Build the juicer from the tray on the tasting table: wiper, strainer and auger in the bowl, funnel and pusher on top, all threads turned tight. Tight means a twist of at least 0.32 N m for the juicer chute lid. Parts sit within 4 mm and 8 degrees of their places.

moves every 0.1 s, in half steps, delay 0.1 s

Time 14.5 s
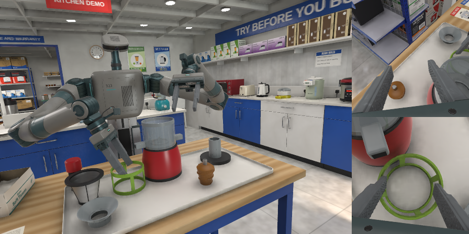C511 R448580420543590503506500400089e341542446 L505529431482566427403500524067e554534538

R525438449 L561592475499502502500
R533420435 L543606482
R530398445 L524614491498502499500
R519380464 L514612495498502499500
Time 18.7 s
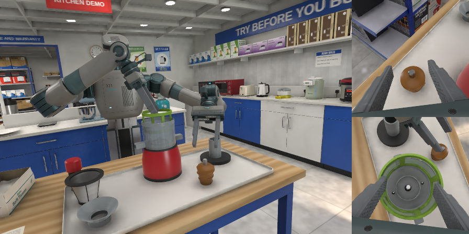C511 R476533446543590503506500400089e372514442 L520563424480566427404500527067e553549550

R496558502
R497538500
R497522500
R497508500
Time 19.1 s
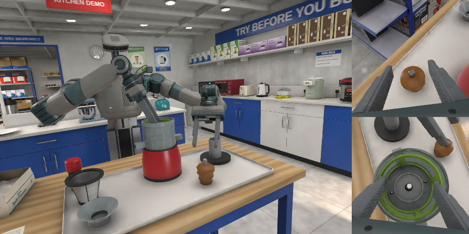C511 R476546446543590503506500400089e370522442 L520563424480566427404500527067e553549550

hold
hold
R496500502500500500490
R496498502500500500490
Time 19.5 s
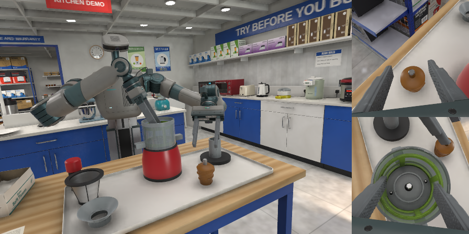C511 R476547445544590502506500400089e370523442 L520563424480566427404500527067e553549550

R498498503500500500490
R498496503500500500493
hold
hold
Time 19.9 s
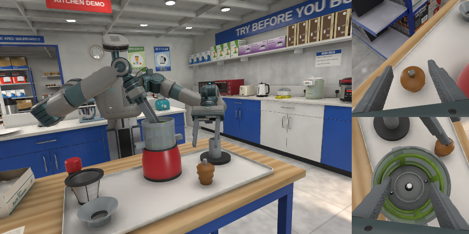C511 R476547446543590502506500400072e370523442 L520563424480566427404500527067e553549550

R497498500
hold
R497494500
R496476502
R496452502500502500497
R494422498498506499500
R484406491498512499493
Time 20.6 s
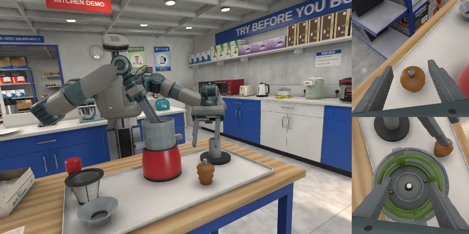C511 R476545445543590503506500400071e370520442 L520563424480566427404500527067e553549550

R453418470497520498500
R420446451495530496492
R396482433495534494500
R386508428495536494492e394528491
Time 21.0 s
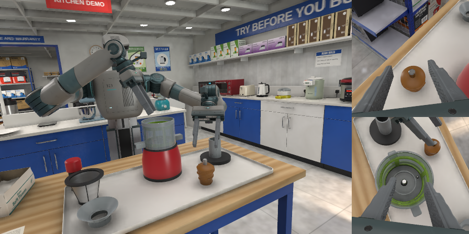C511 R472531443544590498497499400054e366512440 L520563424480566427404500527067e553549550

R386528428496536492500
R391536429496538492496
R392542430496538492500
R392544430496536492500
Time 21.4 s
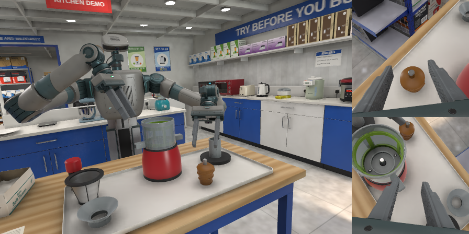C511 R451533428546587484473496404042e346518439 L519563424480566427404500527067e553549550

R393550433494536491500
R393554433494534488500
R399562435495536486500
R404568439495534486500
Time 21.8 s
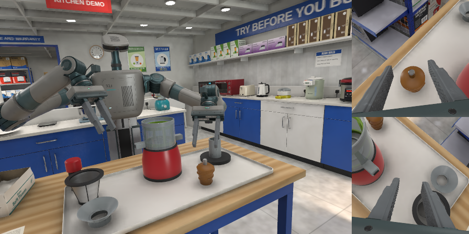C511 R433542416546584471452496412042e327526443 L520563424480566427404500527067e553549550

R416580445495534486500
R429586455495532486500
R454582468496526489500
R476566482496516492500
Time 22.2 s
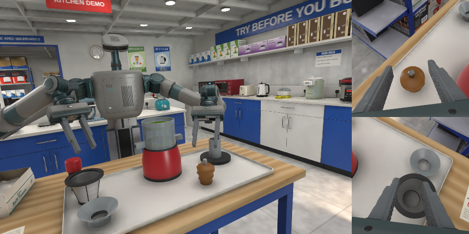C511 R418555406546579459435499424042e311536450 L519563424480566427404500527067e553549550

R493540492498508496500
hold
hold
hold
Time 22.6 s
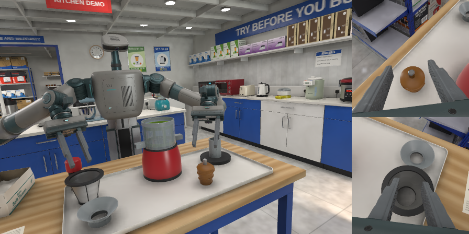C511 R415564403546577455430500429042e307542454 L519563424480566427404500527067e553549550

hold
hold
R503518500
R508538496
R510560493
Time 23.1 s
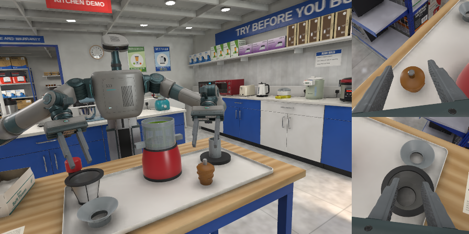C511 R415565403546577455430500429042e307542454 L519563424480566427404500527067e553549550

R510564490
R507554490
R505538496
R503518500
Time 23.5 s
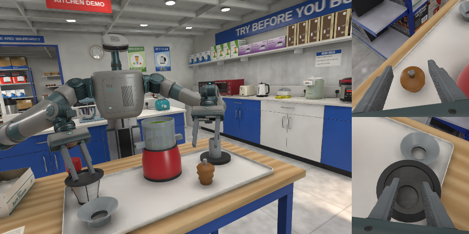C511 R417576401546577455430500429042e308548456 L519563424480566427404500527067e553549550

R500506503498500499525
hold
hold
hold
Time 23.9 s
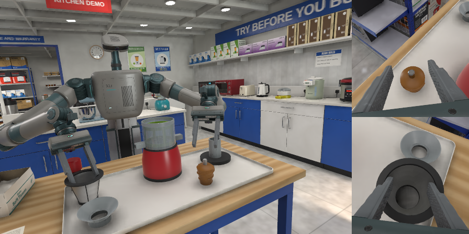C511 R418578401546576455430500429066e308549456 L519563424480566427404500527067e553549550

R500498500500500500506
R500496500
R499490502
R499470502
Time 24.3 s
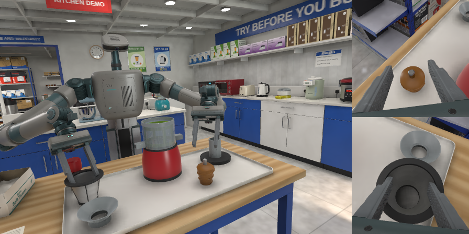C511 R418578401546577455430500429067e309549456 L519563424480566427404500527067e553549550

R500442503500498500500
R505410506500496500500
R510388510500492500500
R518374516500492500500
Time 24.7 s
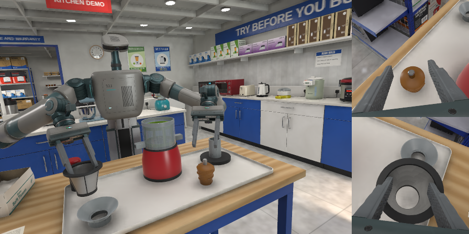C511 R418570401546577455430500428067e309546454 L519563424480566427404500527067e553549550

R526372522500490500500
R537376530500490500500
R545380536500490500500
R558386543500490500500
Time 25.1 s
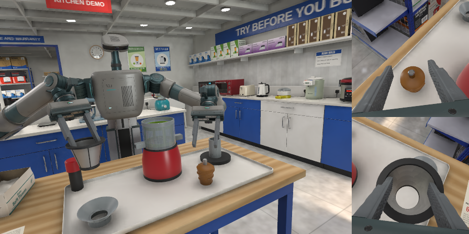C511 R423547405549577458435500424067e315535448 L519563424480566427404500527067e553549550

R566394549500492500500
R576406556500492500500
R581414562500492500500
R586424566498490499500
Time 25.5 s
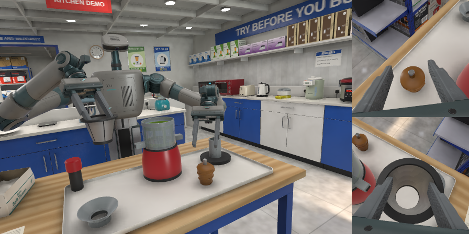C511 R435529413551577461439500421067e327524442 L520563424480566427404500527067e553549550

R589430568498490499500
R595440570500490500500
R598444573501490498500
R600452574501490498500
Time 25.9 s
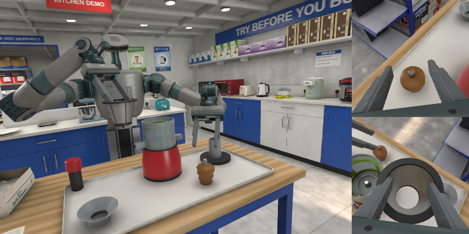C511 R449519423553577463443500418067e344515439 L520563424480566427404500527067e553549550

R598460575498492499500
R600474577498492499500
R597494574498492499500
R576530559501492498500
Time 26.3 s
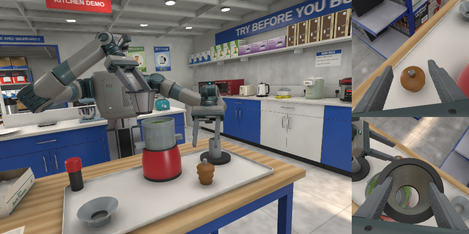C511 R469512438555577466448500415067e363508440 L520563424480566427404500527067e553549550

R550564540
R521586518
R504590508
R498588503
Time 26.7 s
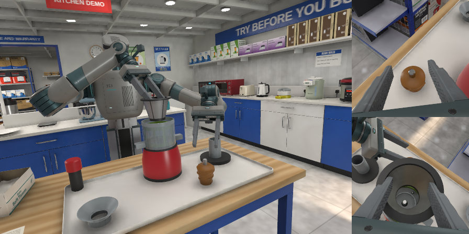C511 R478521444555577468450500413067e372512441 L520563424480566427404500527067e553549549

R498584503
R498570503
R498550503
R496526502
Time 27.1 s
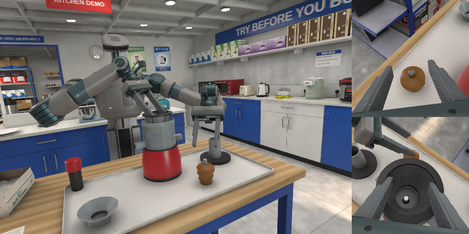C511 R478537444556577468450500413067e369523442 L520563424480566427404500527067e553549550

hold
hold
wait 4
R496496502
hold
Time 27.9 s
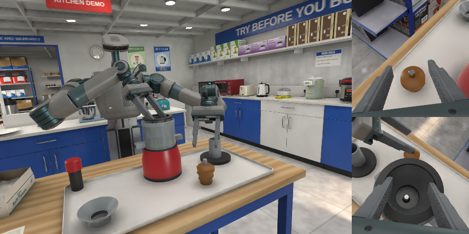C511 R478539444556577468450500413067e368526442 L520563424480566427404500527067e553549550

hold
R498498503
R498502503498500499500
R499508504
R498512503
R498512503
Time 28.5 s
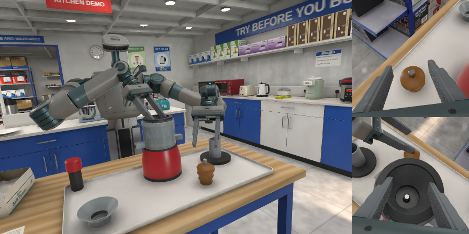C511 R478540444556576468450500413067e368526443 L520563424480566427404500527067e553549550

R496512502
R496510502
R496510502
R497510500
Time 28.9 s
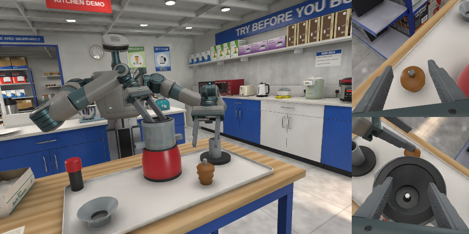C511 R478543445556576468450500413067e367528443 L520563424480566427404500527067e553549550

R499510502
R497510500
hold
R496502502
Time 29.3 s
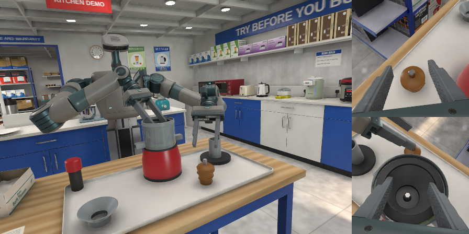C511 R478545444556576468450500413067e367529443 L520563424480566427404500527067e553549550

hold
hold
R498498503500500500490 L496516495
R498498503500500500490 L495536486
R498498503500500500490 L491554478
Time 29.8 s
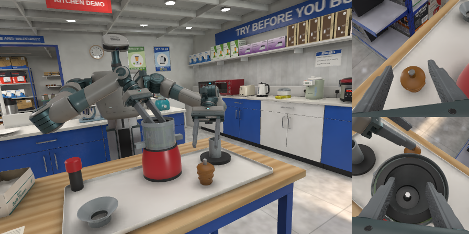C511 R478545445556576468450500413058e367530443 L520563424480566427404500527067e553549549

R497494500500500500489 L489560477
R497476500 L491550481
R497452500500500500505 L494532488
R497420500498500499500 L496514495
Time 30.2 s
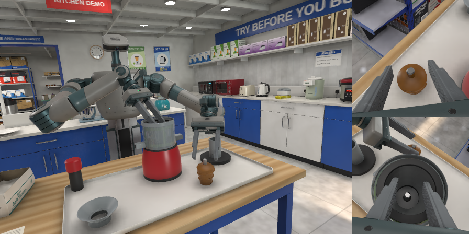C511 R478543444556576468450500413046e367529443 L519574419480566428404499527067e550554548

R492400494498500499520 L497504500500500497460
R479396475498500496500 L498500503500500497460
R462408450498498496516 L496496502500500500460
R444446421498498493500 L497496500500500500473
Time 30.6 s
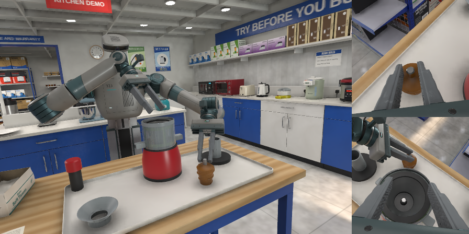C511 R476527442557575467450500413082e368519441 L519575419480566427404500527027e549555548

R433482406498498493517 L497490500
R429520400 L497468500
R429540400496500495517 L497440500500498500500
R431552404496500495500 L499408502500494500500
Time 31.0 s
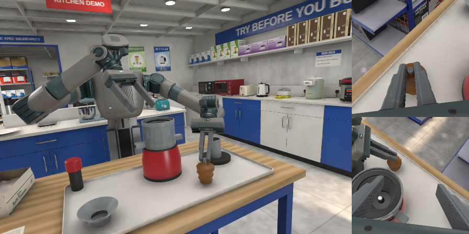C511 R467524428559573467451500413101e355518440 L518574419480566428404500527015e549554547

R432560407495498494510 L500384503500490500500
R433562408 L498370503500488500500
R435566410496498495500 L495364504500488500500
R437568411496500495500 L491366506500490500500
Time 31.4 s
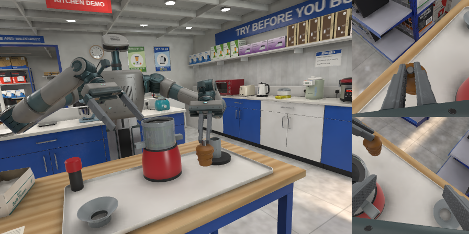C511 R455535409562571467453500412128e340527441 L519554419484566427402500521015e551547543

R438570412496500495500 L486366509498490499500
R440572413496500495500 L476370515498490499500
R440576416498500493500 L465372521497488500500
R442582420496500492500 L451380529499488502500
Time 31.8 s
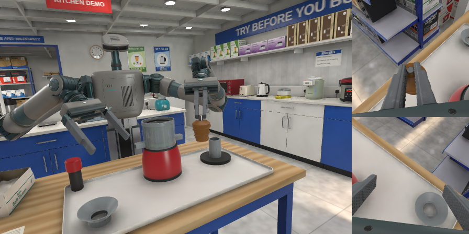C511 R446546396564569466453500412128e329535444 L517534420489566426401500516015e552536536

R446588425 L441388536500488500500
R453594436496500495500 L427402545500488500500
R464598448496500495500 L414418553500490500500
R478588466 L402440559500490500500
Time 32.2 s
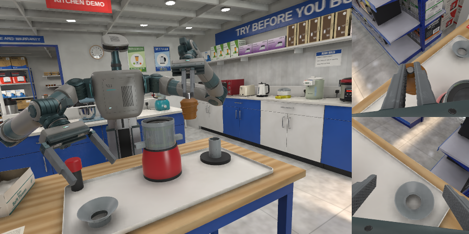C511 R437562382567566465454501411128e323542448 L508515425494566425400500508015e550525528

R491568481497500498500 L395456561500490500500e474448454
R499538494 L391476566500488500500e485430466
L391494566500490500500e491418476
L407532558502492501500e497444488
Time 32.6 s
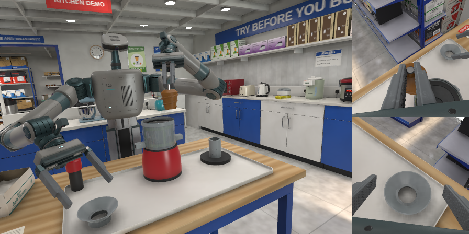C511 R434575377568564465454500411128e322548452 L490506435499565424400500501015e546516520

L429562545502494501500e493488490
L457586528e494528498
L479594515
L495592506
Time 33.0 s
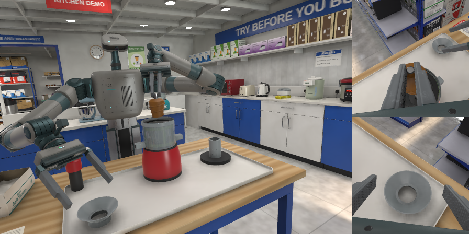C511 R434575377568564465454500411128e322549452 L476516444503566425400500496015e545510518

L500584503
L499568504
L499548504
L498526503
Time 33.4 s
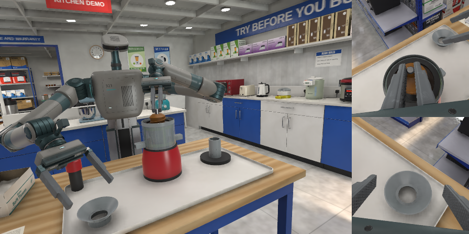C511 R434575377568564465454500411128e322549452 L476530444503566425400500497015e546521521

hold
hold
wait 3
R500498503 L500496503
R503498502 L502496504
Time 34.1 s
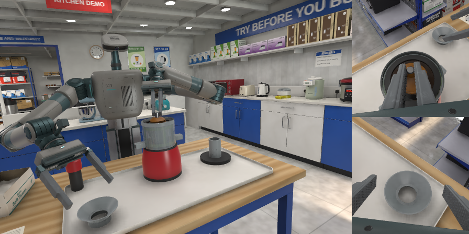C511 R434575377568564465454500411128e322549452 L476533444503566425400500497015e546523522

hold
hold
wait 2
L500504503
L502510504
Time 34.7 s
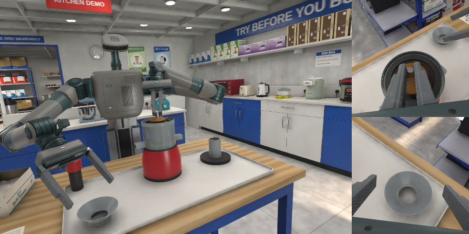C511 R435575377568564465454500411128e322549451 L476533444503566425400500497015e546523522

L502514504
L499514504
L499516504
L498514503
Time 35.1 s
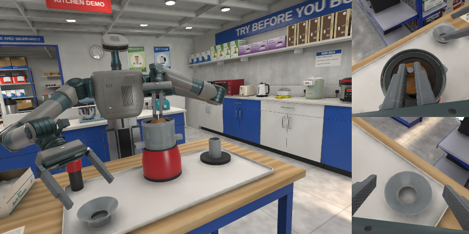C511 R435575377568564465454500411128e322549451 L477536444503566425400500497015e547525523

L499510502
hold
hold
hold
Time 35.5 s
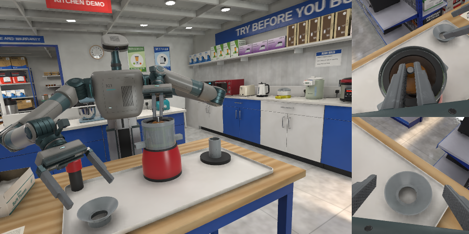C511 R435575377568564465454500411128e322549451 L476538444503566425400500497015e547526523

L499508504
L499516504
L500522503
L500518503
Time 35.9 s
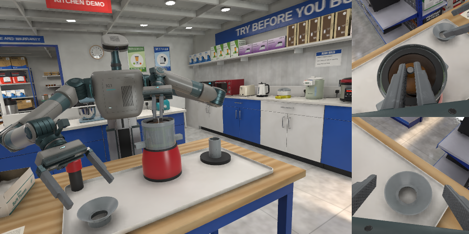C511 R435575377568564465454500411128e322549451 L476540444503566425400500497015e547527524

hold
L499502502500500500519
hold
hold
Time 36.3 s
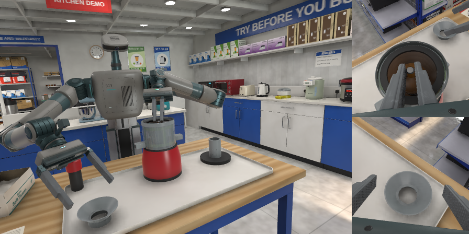C511 R435575377568564465454500411128e322549451 L477542444503566425400500497017e547529525

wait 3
L499496504
L499478512
L502458521502498501506
L511436536509494504500e512448494
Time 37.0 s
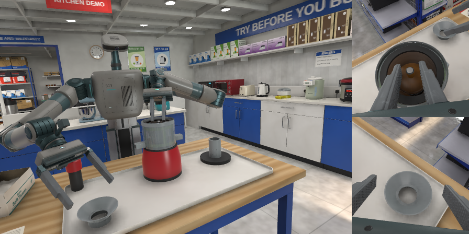C511 R435575377568564465454500411128e322549451 L476541444503566425400500497034e547529525

L526430546517490510513
L554446552526486515500
L578474553533484517512
L598504550535482516500
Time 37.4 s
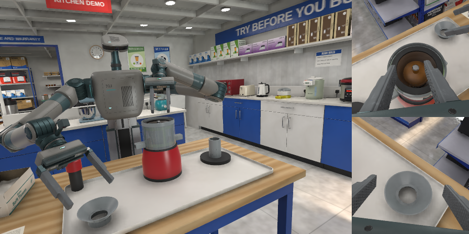C511 R435576377568564465454500411128e322549451 L479532450503570429400497493053e549519525

L604522547535480516513e544484575
L605534543535480513500e541486575
L603538539535478513506e533488567
L601542538534478511500
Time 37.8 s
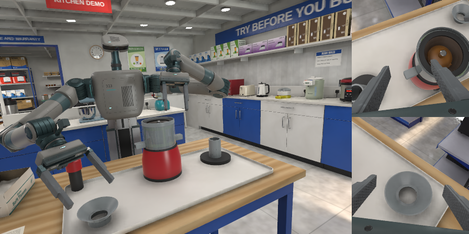C511 R435575377568564465454500411128e322549451 L498533459502585447403489479078e557516538

L600548537534478511500e522492554
L598550535536478509500e520484547
L597552534534476508500e516486539
L594556535535476506500
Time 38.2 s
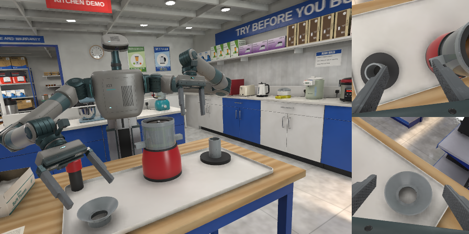C511 R435575377568564465454500411128e322549452 L515542465501594467407488464084e562514548

L587564534534476505500e505500516
L576574531535476503500e502498507
L564580528533476502500e500500500
L542574521526482502500e496512492
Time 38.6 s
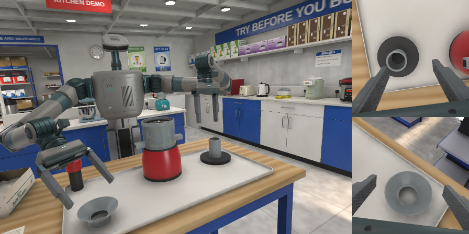C511 R435575377568564465454500411128e322549451 L531553471500599487414494449084e564513553

L520560513517488500500
L505538506
R498498503
hold
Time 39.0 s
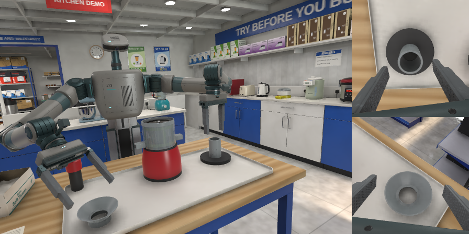C511 R435575377568564465454500411128e322549451 L537564473499600500419499442084e563516552

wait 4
L497498500
hold
hold
L497514500
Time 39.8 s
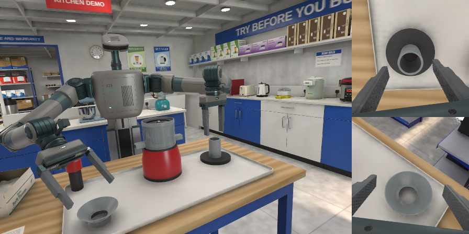C511 R435575377568564465454500411128e322549452 L537565473500600500419500441084e563516552

L498530499500498500500
L498550499
L500558500
L499562502
